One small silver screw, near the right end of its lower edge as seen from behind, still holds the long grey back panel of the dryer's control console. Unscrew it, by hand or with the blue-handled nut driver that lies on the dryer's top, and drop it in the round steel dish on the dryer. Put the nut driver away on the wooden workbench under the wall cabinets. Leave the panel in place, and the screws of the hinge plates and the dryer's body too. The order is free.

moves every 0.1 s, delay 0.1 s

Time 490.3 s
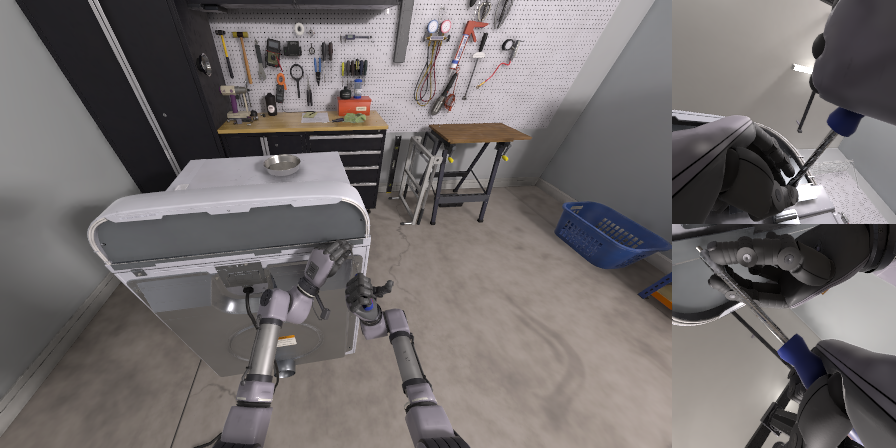C540 R523607327540408496408460502015t502513623i522543565m505542565r489538564l473538562e548642252 L508621361571504570497600497006t515463624i522438625m505444625r489463559l473464554e456642251 E500540

R502491503509503504500t501509500i500499497m500499496r500501490
Ri500496496m500496495
hold
Ri500497499m500497499r500501492
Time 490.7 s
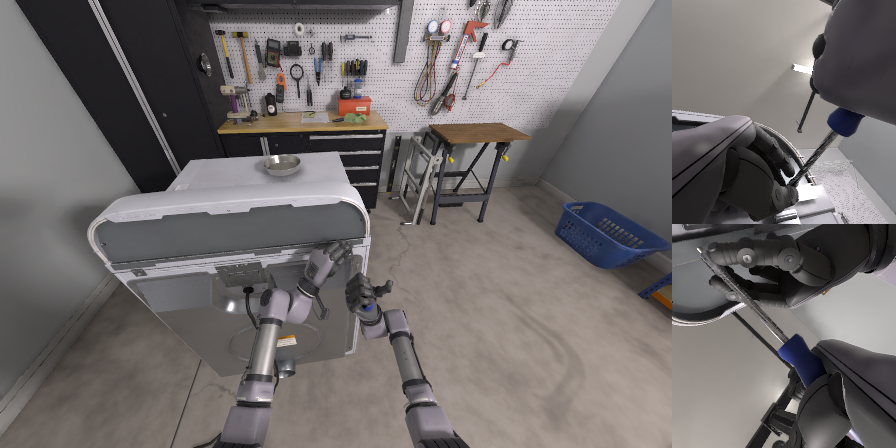C540 R523607327540409496409460502014t503514622i522543564m505542565r489537564l473538562e548642252 L508621361571504570497600497006t515463624i522438625m505444625r489463559l473464554e456642251 E500540

Ri500497498m500497498r500501490
Rt500507500i500497498
Ri500498497m500499497
Ri500500497m500500496
Rt498498500i500502497m500502495l500499493
Rt501513501i500504498m500503496l500500492
Rt503517501i500505499
Rt503517500m500503496
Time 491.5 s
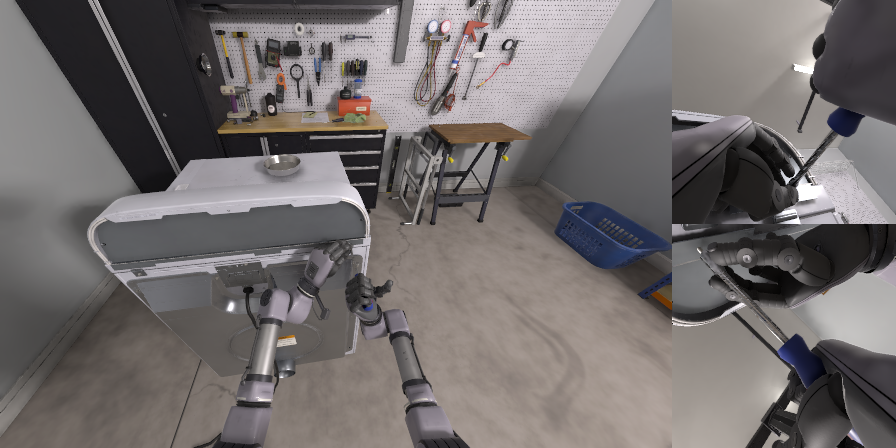C540 R523607327540409496409460502010t503515623i522541564m505540565r489537564l473538562e548642252 L508621361571504570497600497006t515463624i522438625m505444625r489463559l473464554e456642251 E500540

Rt501513499i500504498m500503495
hold
Rt500512500i500499496m500503494
Ri500496496m500502494
hold
Ri500496499m500499499r500501491
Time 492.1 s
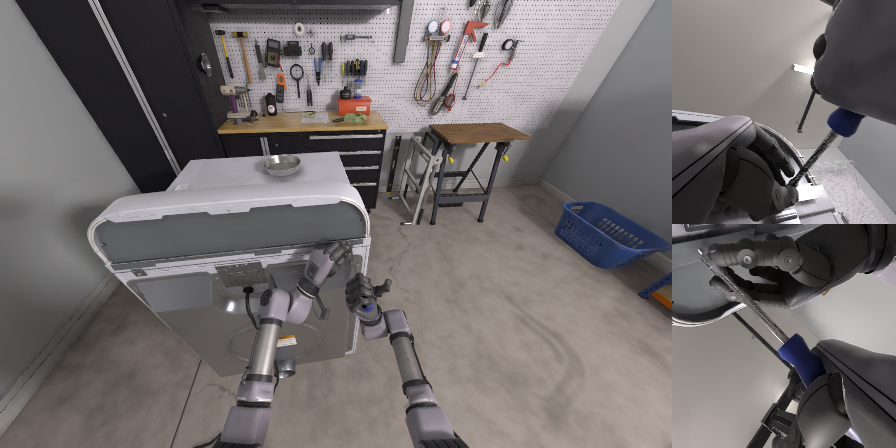C540 R523607327540408496408460503009t504518623i522543564m505541565r489537564l473538561e548642251 L508621361571504570497600497006t515463624i522438625m505444625r489463559l473464554e456642251 E500540

Ri500497498m500499498r500501490
Ri500499498
Ri500501498m500499497
Rt497497500i500503498m500499496l500499493
Rt497494500i500504498m500499495l500500492
Rt497495500i500504498
Rt498502501i500504498m500500494
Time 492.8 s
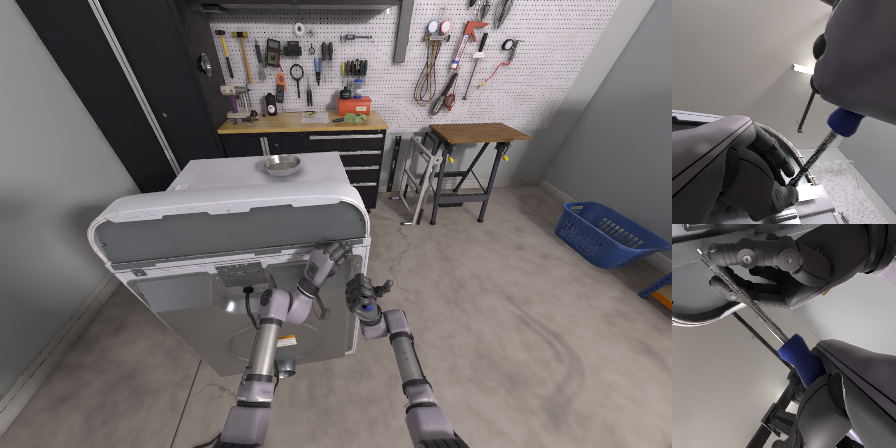C540 R523607327540408496408460502014t502512623i522541564m505540565r489537564l473538562e548642251 L508621361571504570497600497006t515463624i522438625m505444625r489463559l473464554e456642251 E500540

Rt500510501i500503497
Rt502518501i500501497
Rt504526499i500499496m500501493
hold
Ri500497499m500500499r500501492
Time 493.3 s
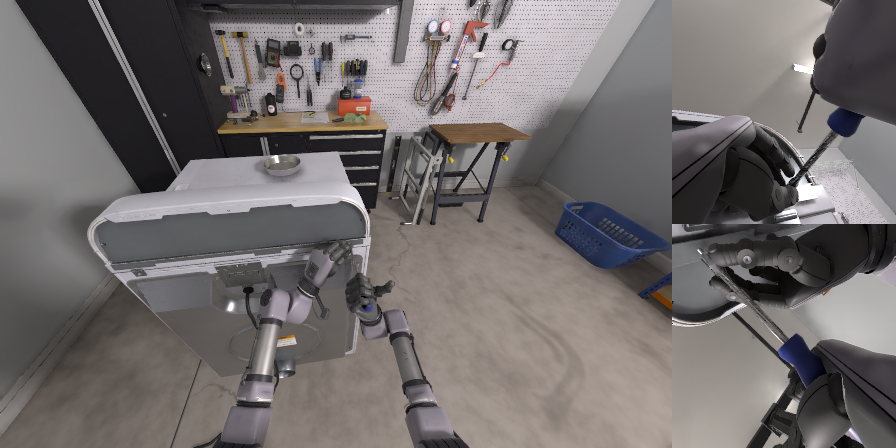C540 R523607327540408496408460503015t502512624i522544564m505540565r489537564l473538561e548642251 L508621361571504570497600497006t515463624i522438625m505444625r489463559l473464554e456642251 E500540

Rt500515499i500495498r500501490
Ri500494497m500501498
Rt499511499
Rt499510500i500499498m500500497
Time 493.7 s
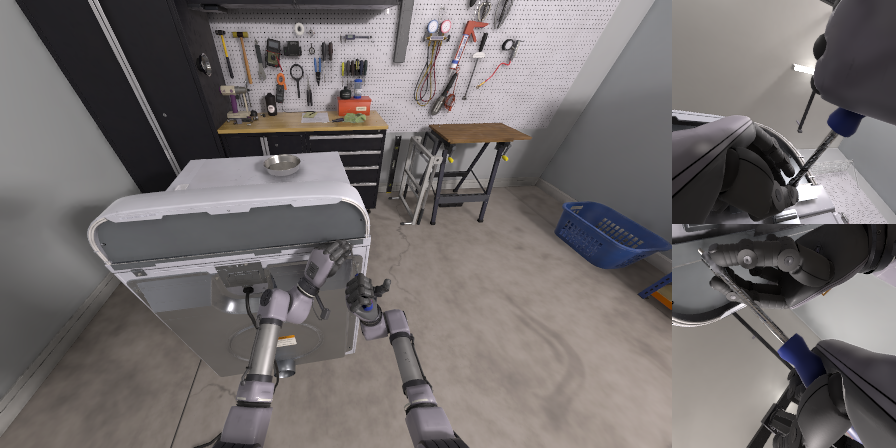C540 R523607327540408496408460503006t503520623i521540564m505541565r489537564l473538561e548642251 L508621361571504570497600497006t515463624i522438625m505444625r489463559l473464554e456642251 E500540

R502490503509502503500i500503498m500500496
R502491506502499501500
R502493509496497499500i500503500m500500499r500500494
R500495509495497496500i500504500r500501491
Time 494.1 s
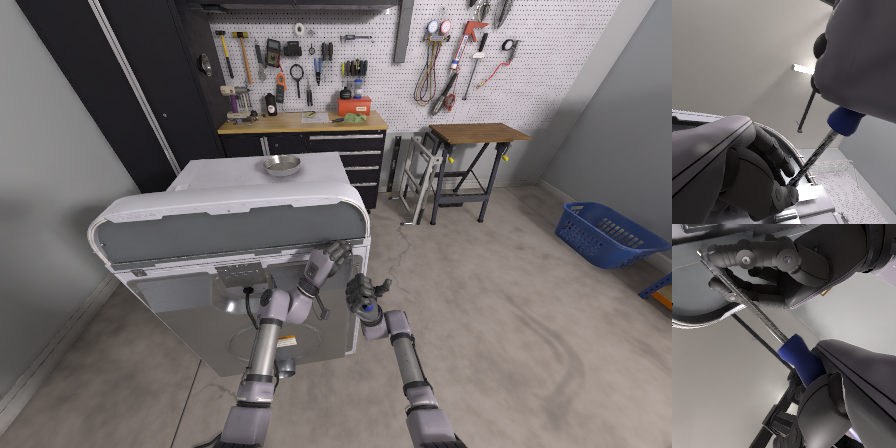C540 R523607328539408500408461502007t502518624i522540564m505540565r489537564l473537561e548644249 L508621361571504570497600497006t515463624i522438625m505445625r489463559l473464554e456642250 E500540

R499497507497497495500i500504499m500500498r500501490
R500498504503500501500i500503497m500499497
R502498501510503507500t500509499i500501496m500499496l500501493 Lm500499501
R502497499515505509500t500508499i500499494r500501490
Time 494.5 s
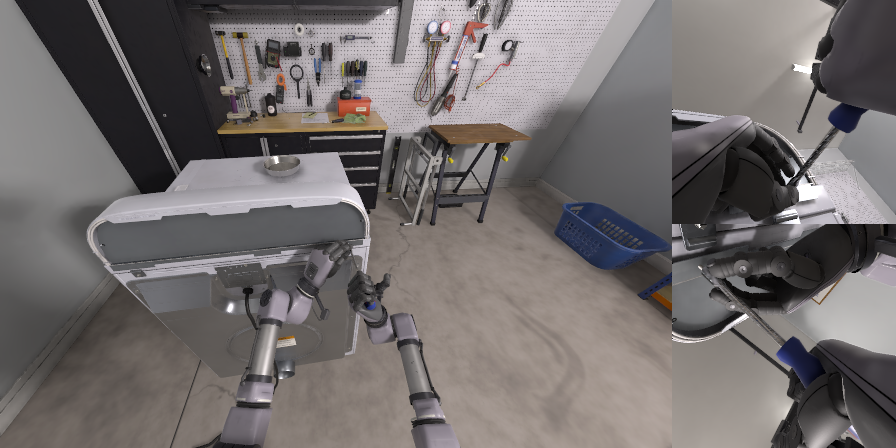C540 R523606329533406508406467502007t502521624i522544565m505540565r489536563l473537560e549646246 L508621361571504570498600497006t516463624i522438625m505445625r489463559l473464554e456642250 E500540

R502494498517506509500i500497494m500500495 Lm500499501
R503491500515505507500i500498498m500501499r500501495 Lm500500501
Ri500497498r500501492 Lm500501500
Ri500499498m500502498r500501490 Lm500503499
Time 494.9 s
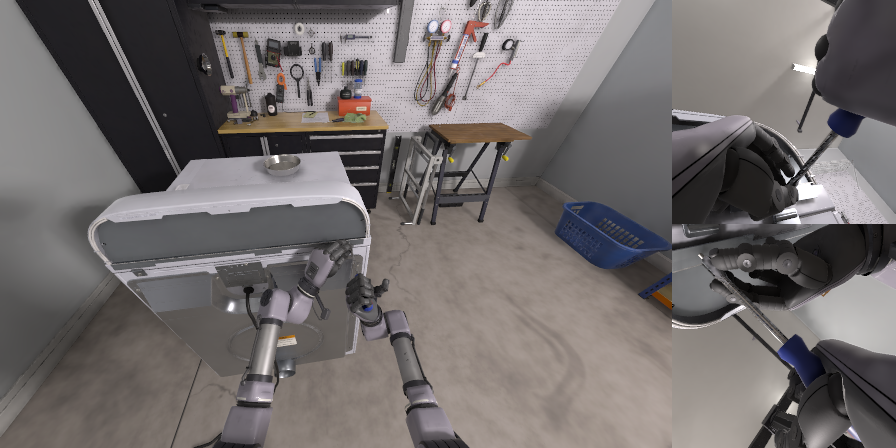C540 R523608327540408497408460503003t503523623i522542564m505540565r489536564l473537561e548642251 L508621361571504570497600497007t515463624i522438625m505443626r489463559l473464554e456642251 E500540

R503488502i500499497m500502497
Ri500500496m500502495
Ri500501496
R502489502511503501500i500502496m500501494
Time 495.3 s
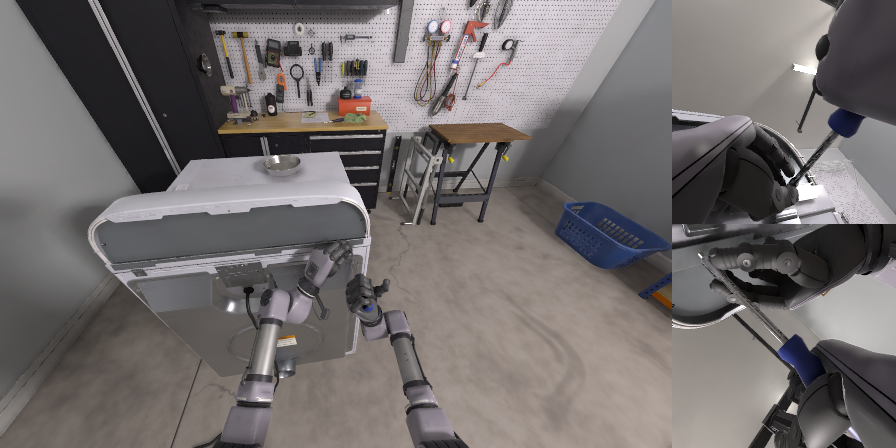C540 R523608327540408497408460503004t503522623i522541564m505541565r489537564l473537562e548642251 L508621361571504570497600497006t515463624i522438625m505444626r489463559l473464554e456642251 E500540

R493486502511502487500
R484484502511501471500
R481487502511500462500i500501499m500499498r500502492 Lm500500499
R480491502512499460500i500502499r500501490
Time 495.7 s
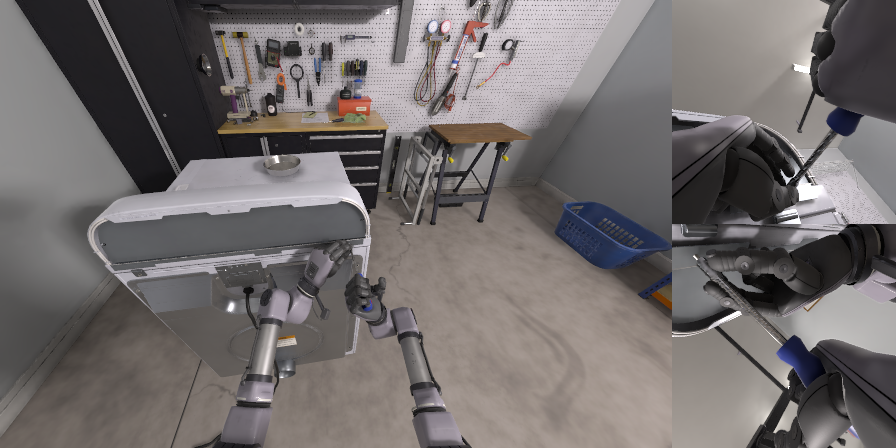C540 R518606327518402496402482502003t503523623i522541564m505541565r489537564l473537561e552644249 L508621361571504570497600497007t516463624i522438625m505444626r489463559l473464554e456642251 E500540

R481496502512499459500i500503498m500500497 Lm500501498
R482500502511500457500r500501490 Lm500502498
R483504503511500456500t500504500i500502496m500502496r500501490 Lm500503499
R484507503510500457500i500501496m500503496r500501490 Lm500504500
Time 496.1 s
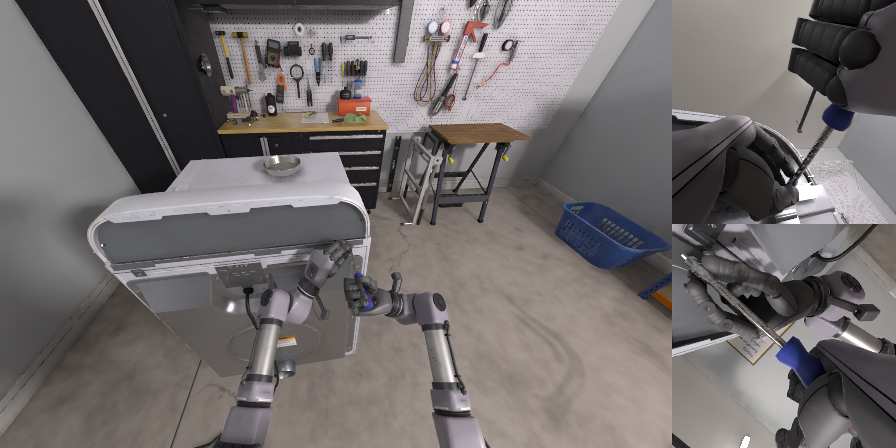C540 R508607326459409490409541500002t503524623i522543565m505539565r489534562l473537561e559645248 L509621361571504570497600497007t516463624i522438625m505444625r489463559l473464554e456642250 E500540

R486511504510500456500
R489511504509500459500i500499498m500500499r500505498
R494506505508499473500t500503500i500499497m500500498r499507502
R497499505506498488500i500499495m500501497r499507503
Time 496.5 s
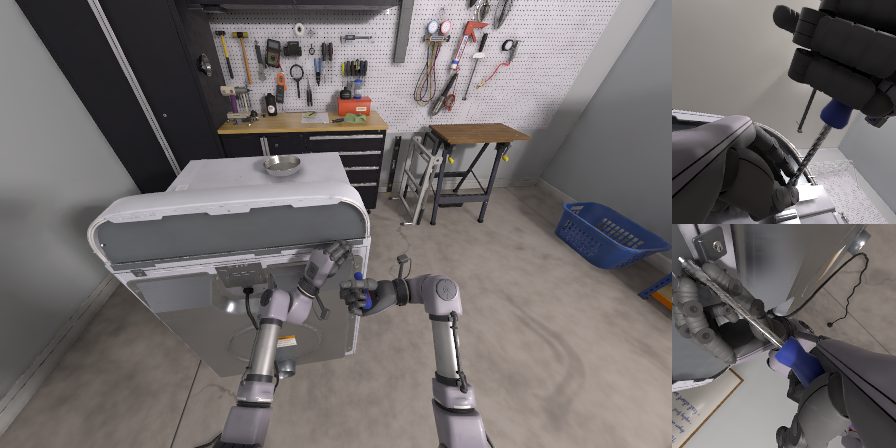C540 R501614325415448488447585506000t502527623i522542565m505540565r490530561l473535560e556643251 L509621361571504570497600497007t516463624i522438625m505444626r489463559l473464554e456642250 E500540

Rt501503499i500501494m500502496r499507502
Rt501503499i500502494m500503495r500505498
R499497505r500502494
R499498506503501497500i500503495r500500491
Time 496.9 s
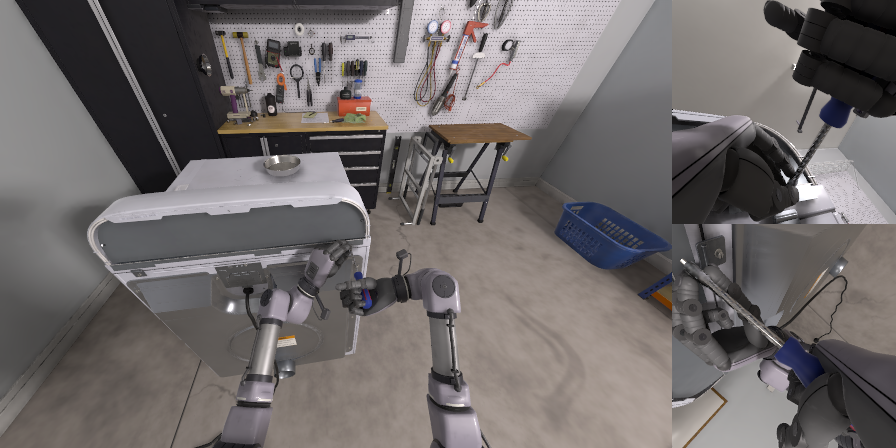C540 R500615325411457488456589507000t503530623i521540565m505539565r489539565l474534560e554642252 L509621361571504570497600497007t516463624i522438625m505444626r489463559l473464554e456642251 E500540

R499498507501504495500i500502499m500501499
R500499507501504495500i500503498m500502498
R501499507501504496500i500504497m500503498
Ri500503496m500504496
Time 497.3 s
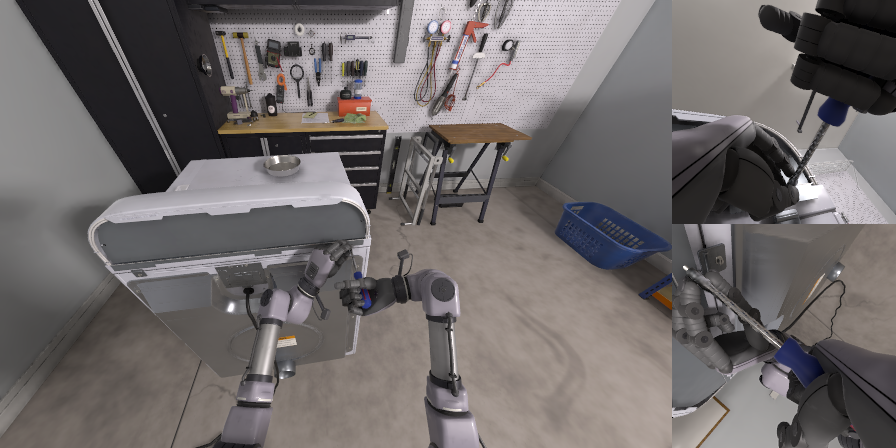C540 R500615326409460493459591509000t503530622i522541566m505539566r489538564l474534559e552643250 L509621361571504570497600497007t516463624i522438625m505444626r489463559l473464554e456642250 E500540

Ri500502494m500503495
Ri500501493m500503494
Ri500500491
Ri500497504m500498506r500498506l500499504
Ri500498506m500501510r500501509l500501508
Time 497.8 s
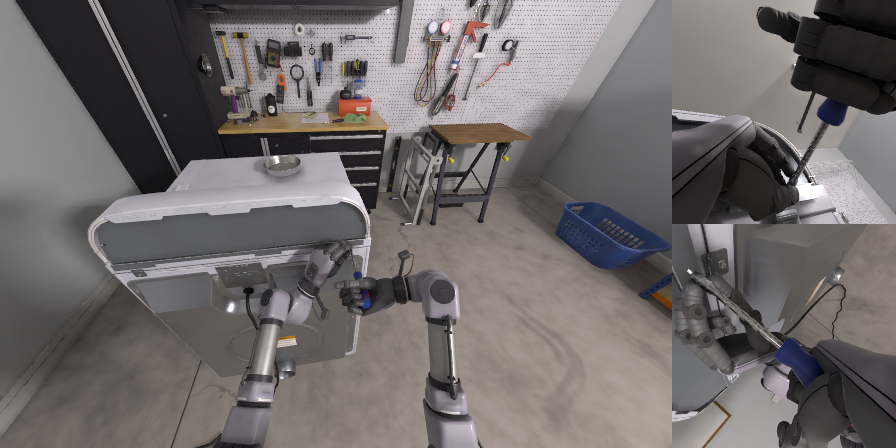C540 R500614327408461495461591511000t504531622i522541566m505540565r489538563l474534559e552643250 L509621361571504570497600497006t516463624i522438625m505444626r489463559l473464554e456642250 E500540

Ri500500508m500502511r500502510l500502509
Ri500501508m500501510r500502510l500503509
Ri500499506m500497504r500497504l500501506
Ri500497503m500495502r500495502l501497503
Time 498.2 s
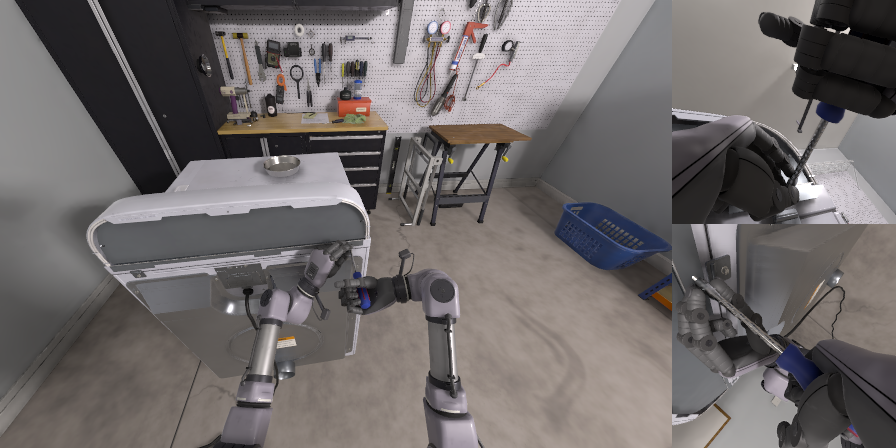C540 R500615327408462496462592511000t504531622i521539575m505540578r489538575l474535570e552643250 L508621361571504570497600498006t516463624i522438625m505445626r489463559l473464554e456642250 E500540

R500500500i500495501m500495502r500495500l501495500
Ri500495501m500496503r500496501
Ri500496502
Ri500497504r500498500l500499500
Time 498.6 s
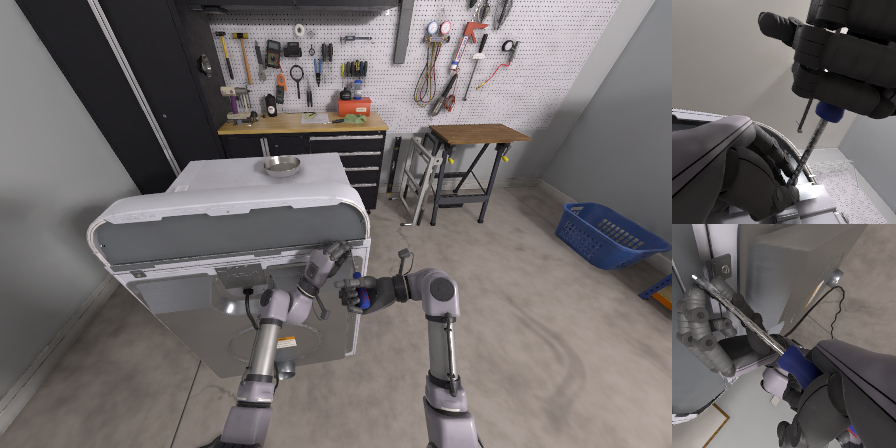C540 R500615327408462495462592510000t504531622i521534578m505534582r490532577l475531573e552643250 L509621361571504570497600498006t516463624i522438625m505445626r489463559l473464554e456642250 E500540

Ri500498504
hold
hold
R501500500499500498500
R502500500498500496500
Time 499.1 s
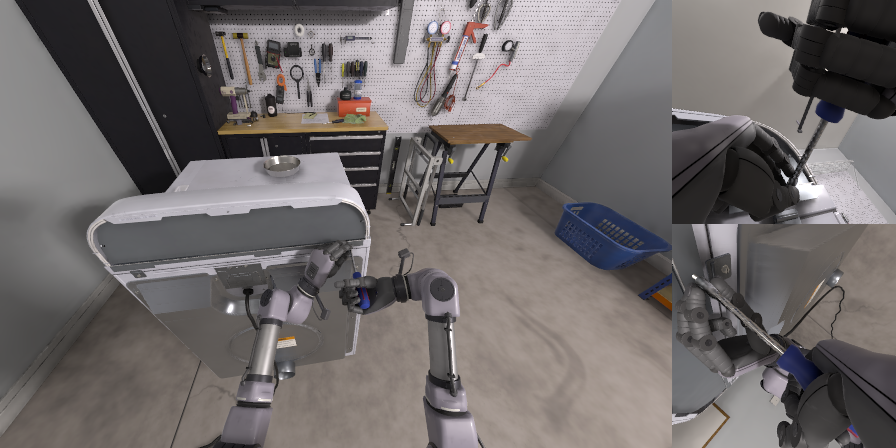C540 R500615327408462495462592510000t504531622i520531583m505533582r490530578l475530573e552643250 L509621361571504570497600498006t516463624i522438625m505445626r489463559l473464554e456642250 E500540

R502500501498501495500
R502500501499501495500
R501499501500501497500
hold
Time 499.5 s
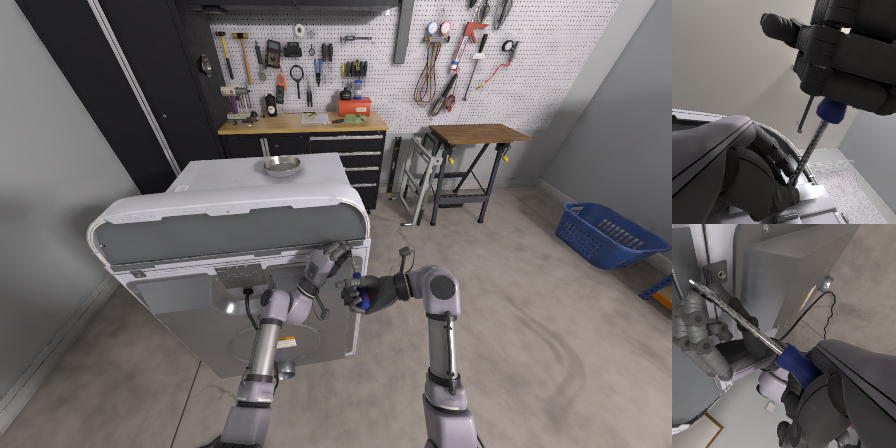C540 R501615328405468496468594509000t504531622i520531583m505533582r490530577l475530572e551642251 L509621361571504570497600498007t516464624i522438625m505445626r489463559l473464554e456642250 E500540

hold
hold
Ri500501494m500499490r500499490l500498491
hold
Ri500501494m500500492r500500491l500500493
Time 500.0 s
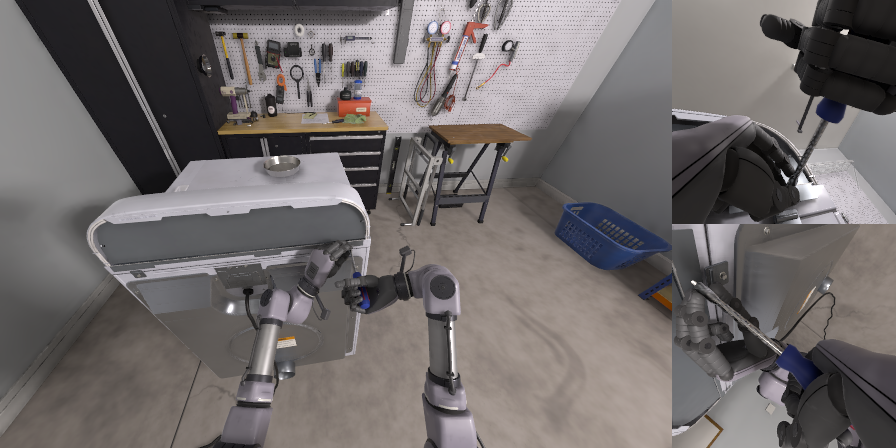C540 R501615328405468497468594509000t504531622i520532579m505533576r490530572l475529567e551642251 L509621361571504570497600498007t516464624i522438625m505445626r489463559l473464554e456642250 E500540

Ri500502495m500502495r500502494l500502495
Ri500502495m500503495r500503495
Ri500502495m500503496r500503496l499502496
Ri500502495m500504496r500504497l499502495
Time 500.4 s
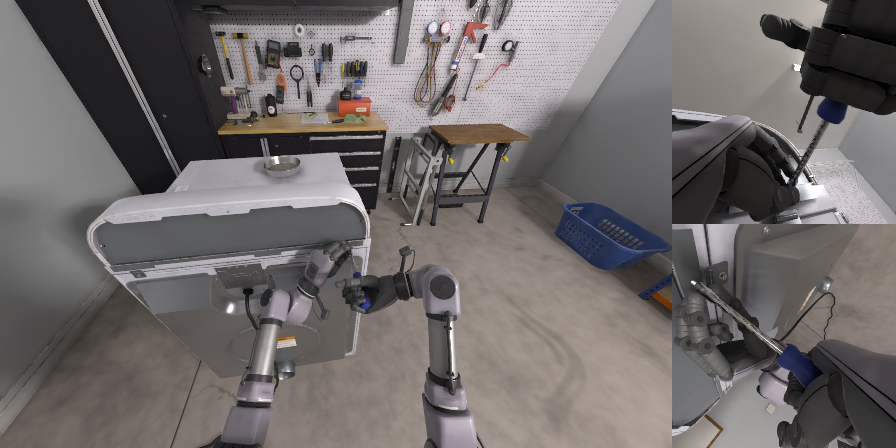C540 R501615328405468497468594509000t504531622i521534573m505535569r489532564l475530562e551642251 L509621361571504570497600498007t516464624i522438625m505445626r489463559l473464554e456642250 E500540

Ri500502495m500504496r500504497
Ri500503496r500504497l499502495
R500500501i500503496m500504496r500504496
Ri500503496l499502496
hold
Ri500503497l499503497
R500501501502503499500m500503496r500504496
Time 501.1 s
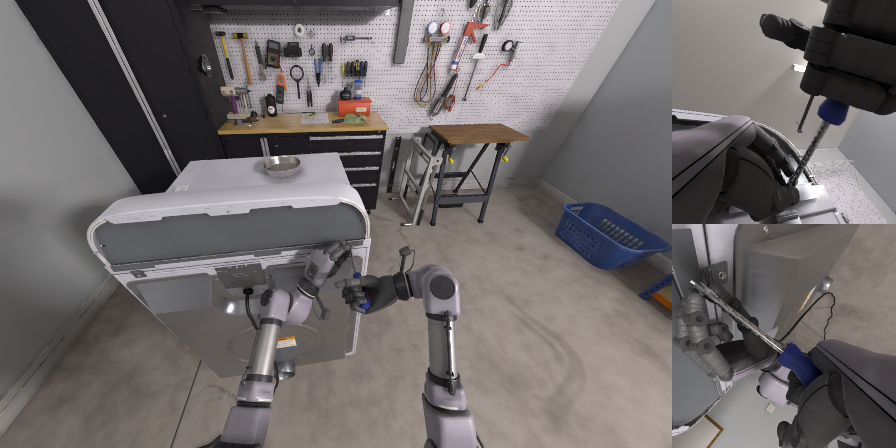C540 R501615328405468497468594509000t504531622i521538567m505538566r489534562l474532558e551642251 L509621361571504570497600498007t516464625i522438625m505445626r489463559l473464554e456642250 E500540

R500502502504507497500i500503497m500503495
R500503503505509496500i500503496l499503497
R502502504505509496500i500502494m500503494
R503500503504507497500i500501493l499503496
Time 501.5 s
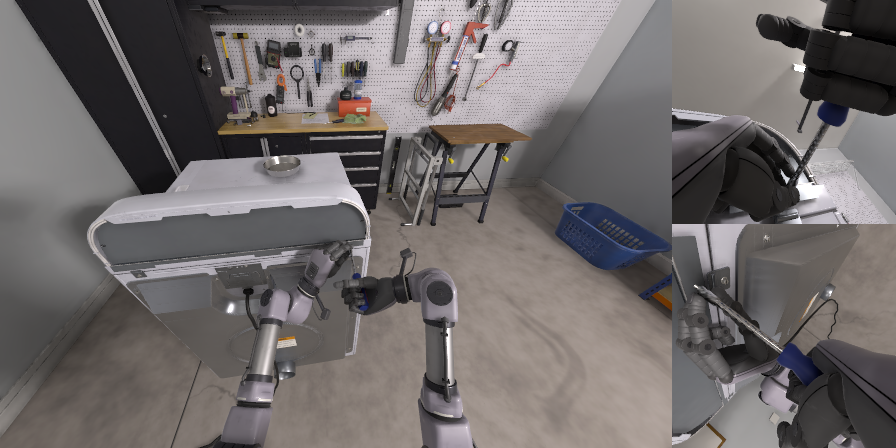C540 R500616328404471502472595515000t504531622i521540568m505539566r489534561l474533558e548644249 L509621361571504570497600498007t516464625i522438625m505445626r489463559l473464554e456642250 E500540

hold
hold
hold
Rt495479500i500502494m500503496l499503498
